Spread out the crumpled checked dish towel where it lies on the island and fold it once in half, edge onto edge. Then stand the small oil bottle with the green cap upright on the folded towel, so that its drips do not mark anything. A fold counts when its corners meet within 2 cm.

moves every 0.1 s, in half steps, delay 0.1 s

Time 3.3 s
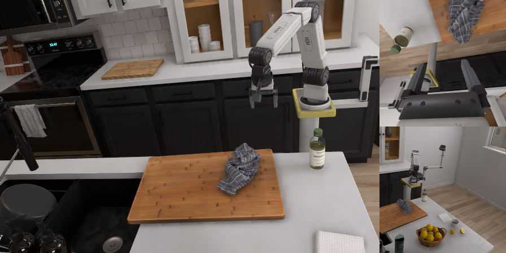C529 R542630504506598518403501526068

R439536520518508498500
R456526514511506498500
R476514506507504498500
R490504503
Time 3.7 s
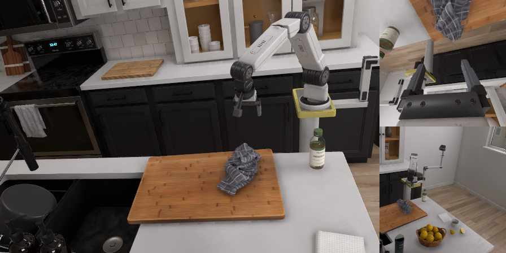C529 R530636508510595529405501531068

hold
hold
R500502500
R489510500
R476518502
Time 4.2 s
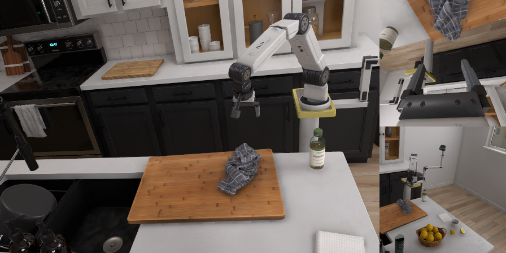C529 R529637508510595529405500532068

R463530503
R454536502
R459532502
R471522502
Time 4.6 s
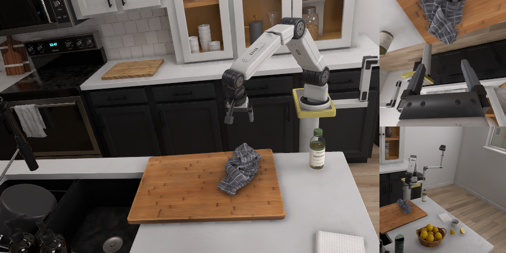C529 R522642509510595530405500532068

R484512503
hold
hold
hold
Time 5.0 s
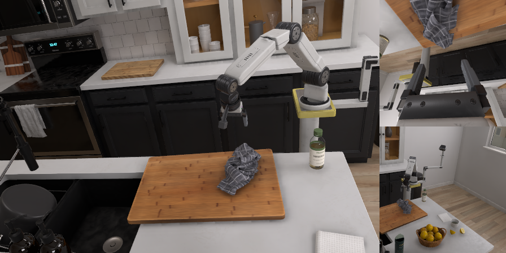C529 R518645509510595529405500531068

R498510499495502502495
R494524498488506504484
R488540498480510508500
R484552498474514512490
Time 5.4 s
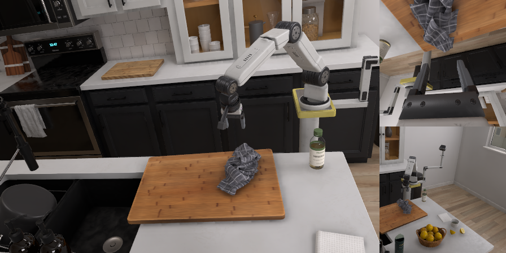C529 R517650509508597521406500535052

R484556498474514512500
R484552496474514512495
R488540498479512509500
R492526499487508506500
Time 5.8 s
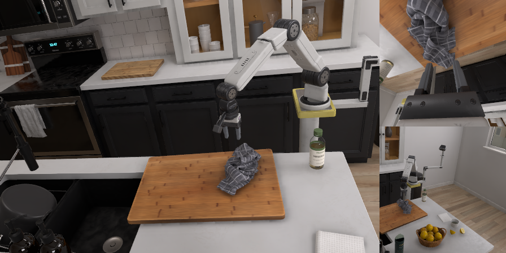C529 R514660508502600504410500544037

R496514500
R498506499497500501500
R500500500
hold
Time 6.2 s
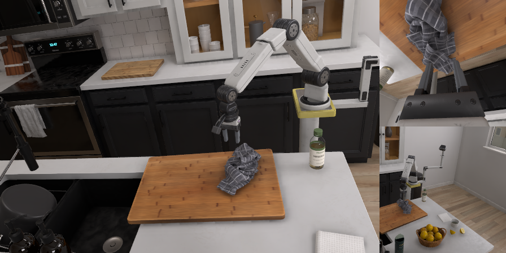C529 R513663508500600500411500546037

R502500501
R510506497
R519514494
R529522492
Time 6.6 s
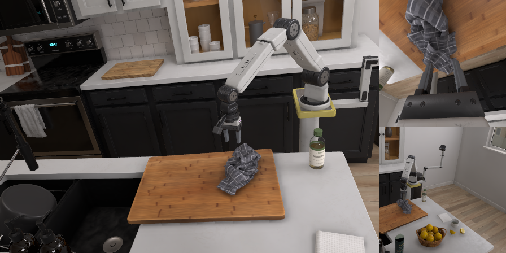C529 R514664508500600500411500546037

R535526492
R533522493
R523516496
R512508496
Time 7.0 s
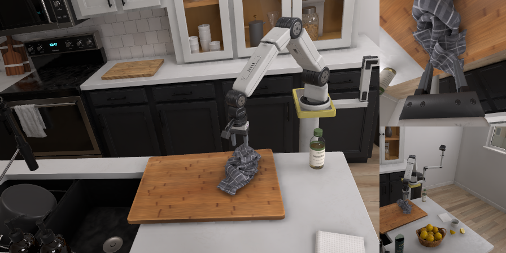C529 R521669506500600500411500546037

hold
hold
hold
R499510497490498503503
R496522492480496508507
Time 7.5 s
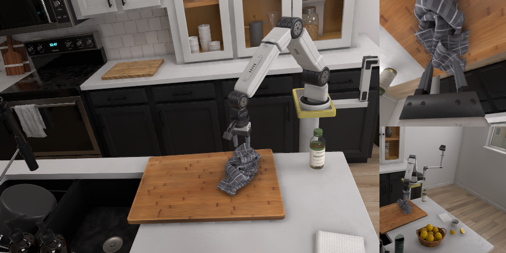C529 R522669506500600499411500545037

R496536488472494513500
R496544488468494516500
R496548492476496512500
R497546497489500507500
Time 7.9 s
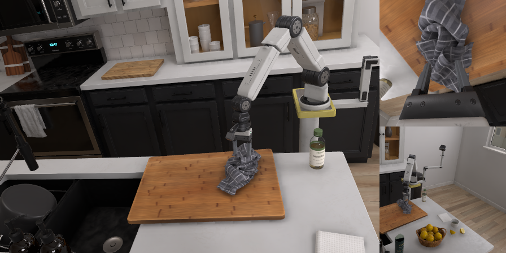C529 R521679504490597478409500542044

R501540498
R502534501500500500485
R500520500500496500500
R500508500500496500475
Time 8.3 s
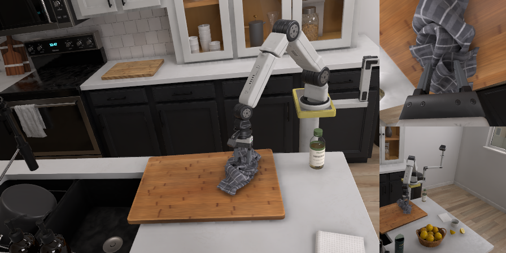C529 R521686503489597476409500541029

hold
R500500500500502500492
R500498500500500500492
R500498500500498500495
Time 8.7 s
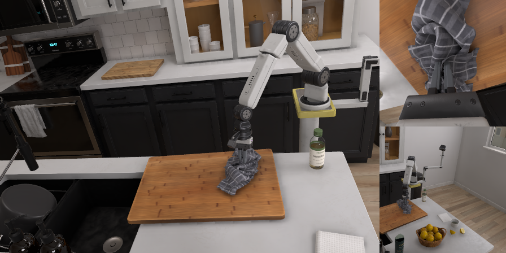C529 R521686503489597476409500541004

R500500500500500500500
R500498500500504500500
R500492500
R499480502
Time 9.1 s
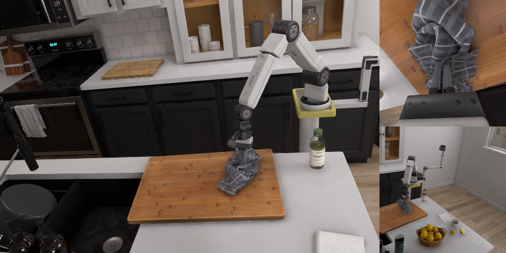C529 R521685503489597476409500542002

R498470506
R497466507
R498470506
R499478504
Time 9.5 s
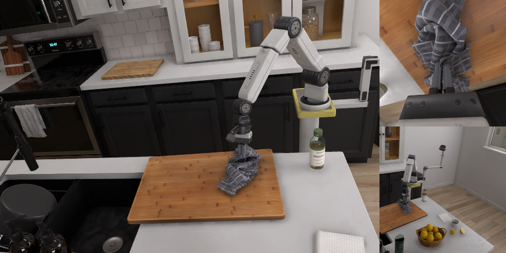C529 R521679504489597476409500542002

R499488502
R498496499
hold
hold
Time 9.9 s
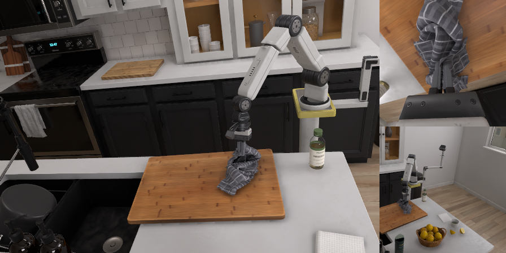C529 R520677505489597476409500542002

hold
R498486506497508503500
R494466511493520506500
R486442516488532510500
R482424521483544511500
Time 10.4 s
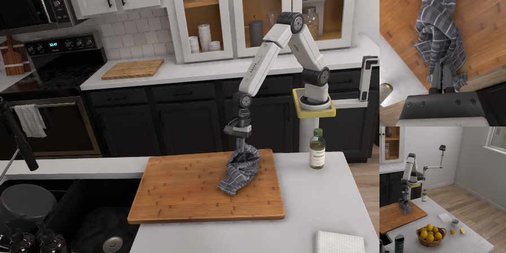C529 R519670507482595474416499554002

R476410525482552515500
R471408527485554518500
R469414527487552519500
R467424524491550518500
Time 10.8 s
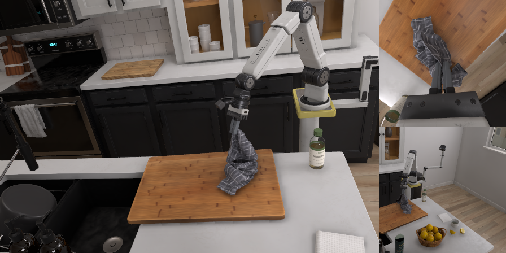C529 R514653512463589473438498578002

R467428524494548517500
R466428523493548519500
R465428525493550519500
R462424527493552519500
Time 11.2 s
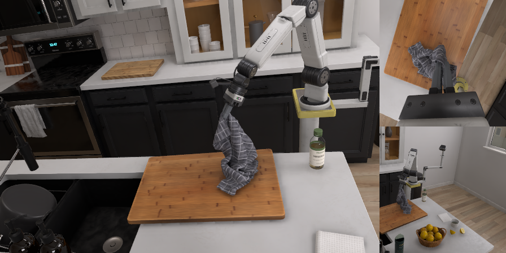C529 R506636517442580487474497596002

R457414531494558521500
R451404535497560526500
R448402536502554529500
R446402535508548529500
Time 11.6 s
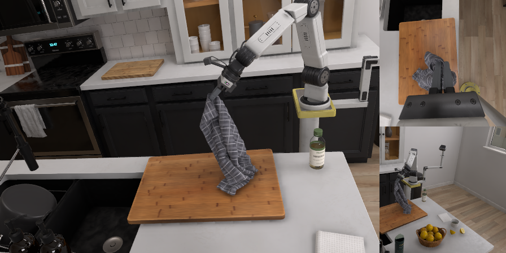C529 R496616524428568512515498599002

R446402535510546529500
R449400534510544529500
R449400534511544528500
R451402533513544528500
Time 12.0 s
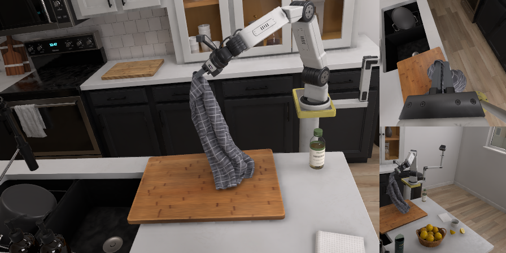C529 R485595532424551541547497588002

R457406531514538526500
R463408525514530526500
R469412520516518525500
R472416517521510525500
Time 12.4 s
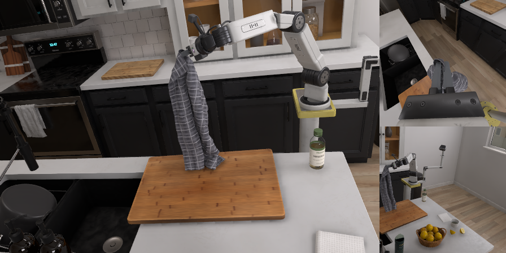C529 R476575537428531562565500576002

R474416518521506523500
R475416516521506523500
R478414513521506523500
R484422509520506520500
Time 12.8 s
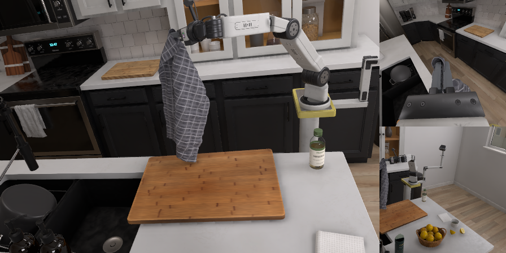C529 R471557541428508569569500572002

R494444498513504516500
R507474486506504507500
R525510473495502496500
R535540464487500489500
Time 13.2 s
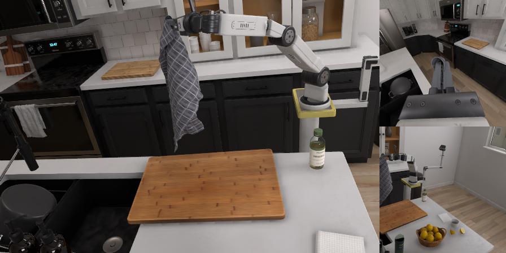C529 R473551538429502571571500571002

R541552460484500486500
R541554458485500484500
R543554459487500484500
R547556455488502487500
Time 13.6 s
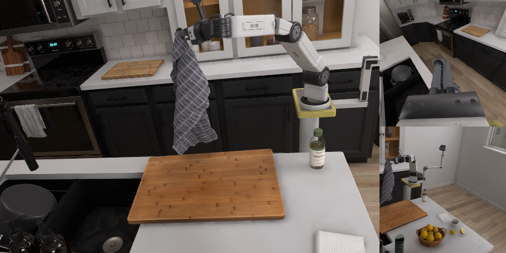C529 R480561531430515570571500571002

R554560447488502487500
R559566439486500486500
R562570438486500486500
R562570438488500487500
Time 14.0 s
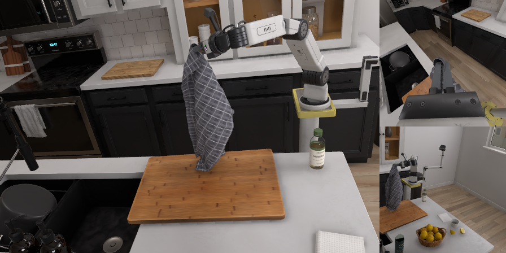C529 R494576517433530568571500571002

R562570436487500489500
R564572436485502488500
R561574440486502486500
R558576441488500487500
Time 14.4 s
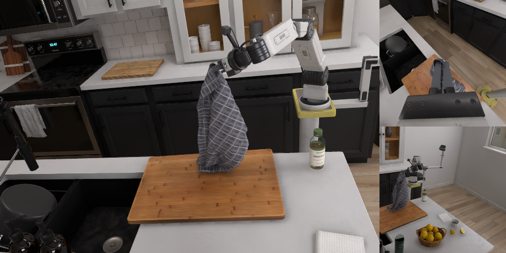C529 R507591504436542564571500570002

R558580443488500487500
R555582444486500486500
R553584445486500486500
R552586447488500487500
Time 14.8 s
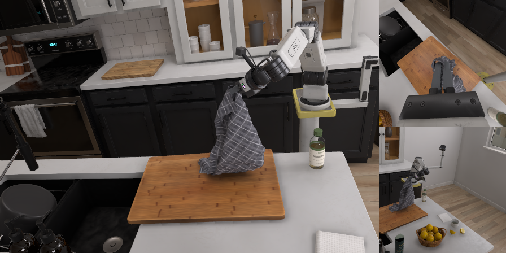C529 R519609492441554559571500571002

R554588447488500487500
R554586447486500486500
R552584447486500486500
R552584447488500487500
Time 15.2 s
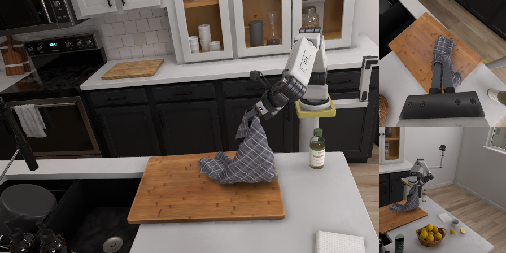C529 R529625482446564554571500571002

R552586447488500487500
R551586449486500486500
R547580454486500486500
R544576457485502488500
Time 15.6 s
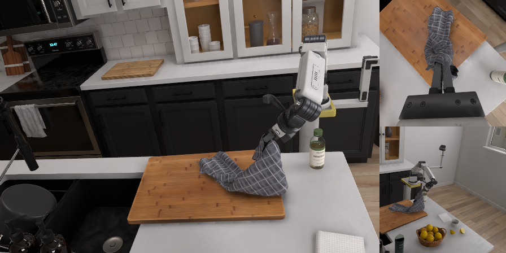C529 R541645469453575547571500571002

R541576458485502488500
R541576460486500486500
R541576460486500486500
R541576460486500486500
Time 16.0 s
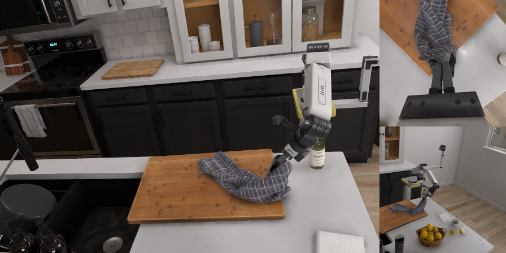C529 R550662460461583539571500570002

R539576459486500486500
R541576458486500486500
R541576460486500486500
R538574461488500487500
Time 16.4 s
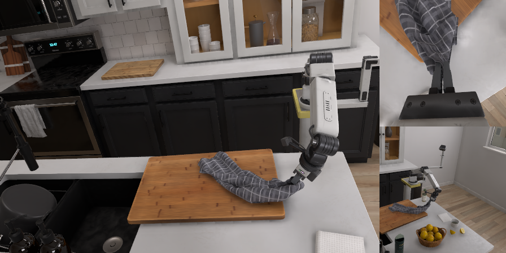C529 R559678452470590530571500570002

R534566466490500488500
R530556471489500489500
R524546475492500493500
R520540480495500496500
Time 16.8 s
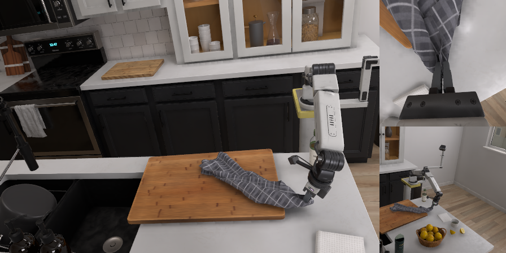C529 R565689446476594524571500570002

R516534485497500497500
R511526487497500497500
hold
hold
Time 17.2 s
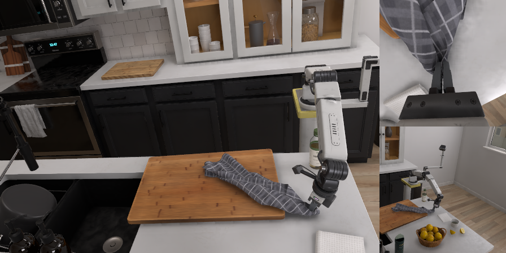C529 R568696442479595522571500570002

R500500500
hold
R500502500500500500511
R500504500
R503504497
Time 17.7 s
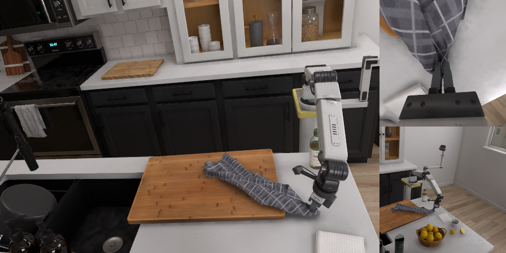C529 R568696442479595522571500571013

R513502488
R523500479
R530496471
R531484469498500499500
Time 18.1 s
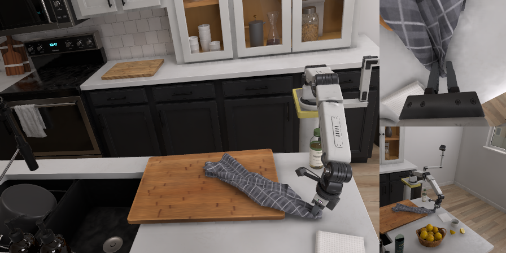C529 R571697439479595522571500570013

R524460475494500493500
R514436486488500487500
R498416499483500483500
R487406512482498480500
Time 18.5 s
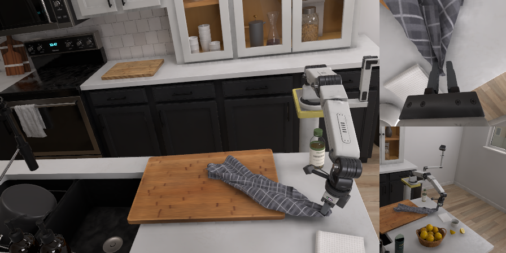C529 R576687435485598516571500571013

R476408525482496480500
R466412534482496480500
R460416538484494481500
R460416538483494483500
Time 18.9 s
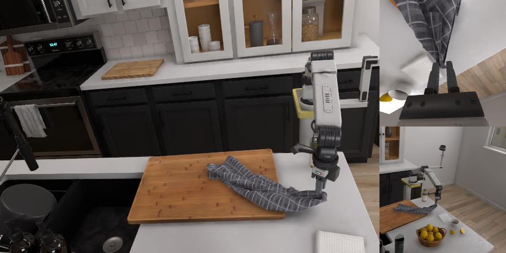C529 R571669439497600504569500572013

R460416538484496481500
R463418537484496481500
R466428534485496484500
R472440528488496487500
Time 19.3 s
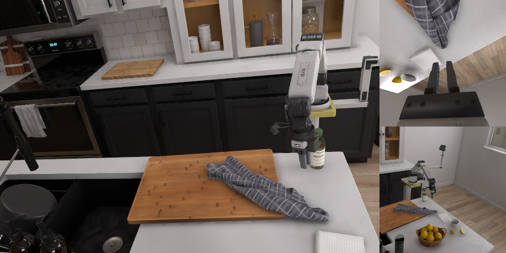C529 R562651448511599491566500575013

R480458520493496491500
R487472512496498494500
hold
R497496501
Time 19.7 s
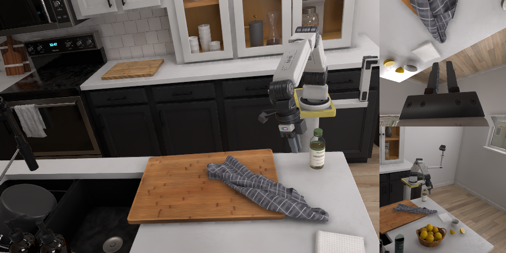C529 R558642452518597485565500576013

R500500500500500500500
hold
R497500503
R486498508
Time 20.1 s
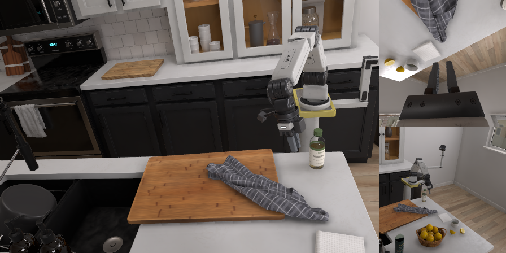C529 R557641453519597484565500576013

R472496513
R454494519
R442494525
R438492528
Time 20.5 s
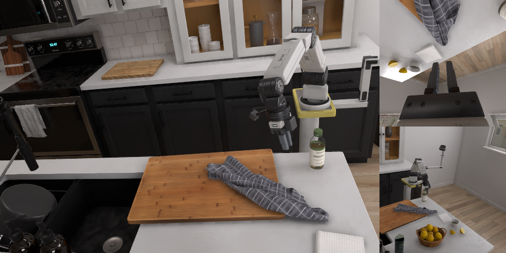C529 R548640456518597484565500576013

R446494525
R459496519
R472496511
R487498506
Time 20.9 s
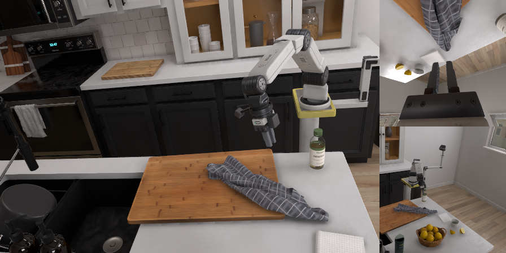C529 R539639461519597484565500576013

R497500501
R500500500
hold
R497502503
R491504512
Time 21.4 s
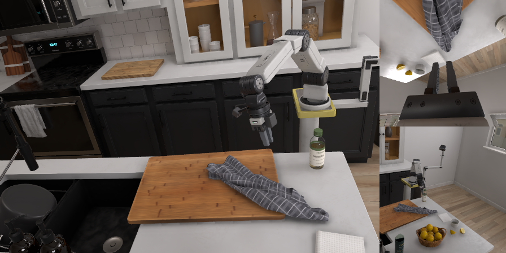C529 R539639461518597484565500576013

R481506523
R469508537
R457510552
R446514563
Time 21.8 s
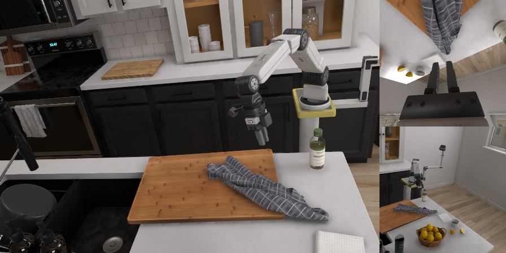C529 R534640467519597484565500576013

R442518570
R441518572
R443516568
R448514560
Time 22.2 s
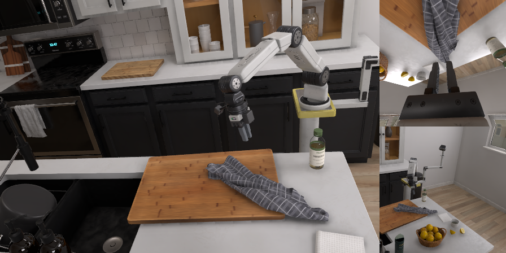C529 R521644482519597484565500576013

R458512550
R471510536
R483506523
R492502510
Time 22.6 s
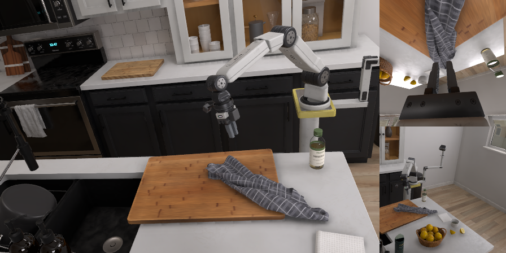C529 R513646491519597484565500576013

hold
hold
R493502512
R486506527
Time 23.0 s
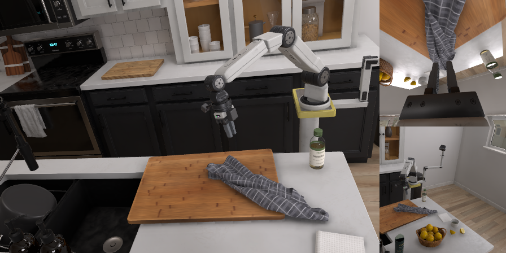C529 R512646493519597484565500576013

R479510545
R473510556
R471512562
R471512560
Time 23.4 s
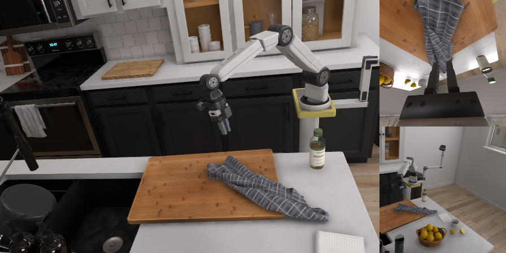C529 R508648502518597484565500576013

R478510547
R486506531
R494502517
hold
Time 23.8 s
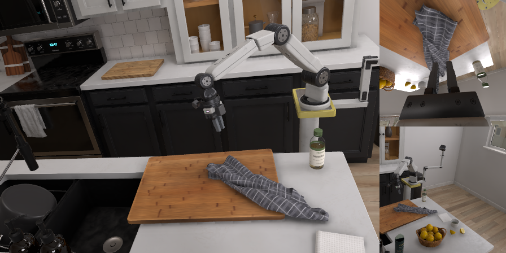C529 R504650511519597484565500576013

R500500500
hold
R500500500500498500500
R498502499499486502500
R494504500499472502503
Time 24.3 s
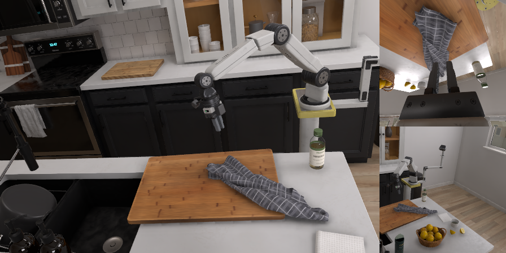C529 R503650512519597485561500579013

R491508501499452504500
R486510503499436508503
R483514504499420508500
R482514504498408510503
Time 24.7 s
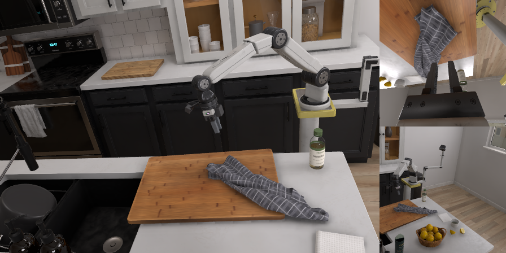C529 R501652512519598493521503598019

R482516504498404510500
R480516503498402510503
R479516505498402510500
R482516504498402510503
